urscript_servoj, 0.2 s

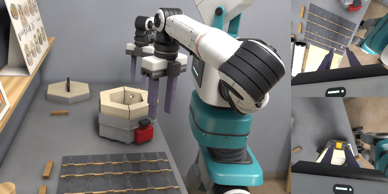R joints 120 67 -104 126 -72 91 -12, 352 -261 1050, 2 6 -100, -94 35 0, 43. L joints 145 58 -109 130 -50 94 19, 279 220 1137, 0 0 -100, -77 -64 0, 53. Torso joints 390. Base. Camera 342 937 1493, -2 -92 -40, -100 -1 7
servoj([2.0950, 1.1733, -1.8194, 2.1979, -1.2580, 1.5814, -0.2051]) # right
rq_move(170) # right
servoj([2.5330, 1.0107, -1.9009, 2.2716, -0.8728, 1.6476, 0.3326]) # left
rq_move(150) # left
set_torso([0.390])
set_base([0.000, 0.000, 0.0000])

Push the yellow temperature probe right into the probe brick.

servoj([2.0887, 1.1719, -1.8219, 2.1999, -1.2637, 1.5788, -0.2024]) # right
servoj([2.5336, 1.0096, -1.9007, 2.2717, -0.8729, 1.6478, 0.3334]) # left
set_base([0.000, 0.000, -0.0001])
